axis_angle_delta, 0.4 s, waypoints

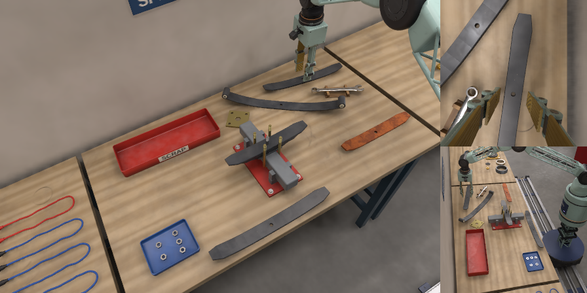R 1039 -228 52, 0 0 -100, 98 -18 0, 62. Base. Camera 224 538 960, 57 -23 -79, -48 -87 -9

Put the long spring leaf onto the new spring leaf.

position: 0.0 -0.1 -2.7; rotation: -0.41 -0.91 -0.04 0.1
base: 0.0 0.0 0.0
